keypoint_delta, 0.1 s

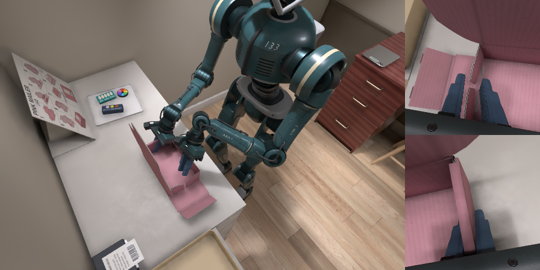R -167 955 598, -40 88 -26, -56 -1 83, 9. L -29 850 436, -29 79 -54, -53 35 78, 22. Base. Camera 977, 4 81 58, 100 -5 0

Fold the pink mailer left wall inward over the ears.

R501508499494498505499498497 L504482487497505513498510511 B500500500
